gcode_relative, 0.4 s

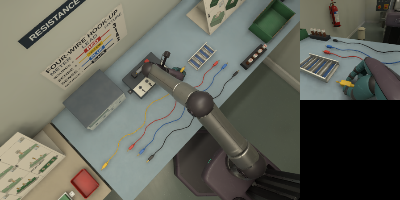R 568 -181 24, 7 -65 -76, -99 -11 1, 3, tips 16 32 125, 16 57 126, 6 44 64, -10 40 58, -21 40 53. Base. Camera 406 242 1160, 15 -16 -98, -72 -69 0

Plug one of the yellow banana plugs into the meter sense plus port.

G91 G1 X-17.6 Y64.8 Z43.8 A0.1 B-0.1 C11.9 S0.6
M100 (index) -0.9 1.2 0.1
M100 (middle) 0.1 1.1 -0.4
M100 (ring) -0.6 2.3 -2.1
M100 (little) -0.3 0.8 -0.9
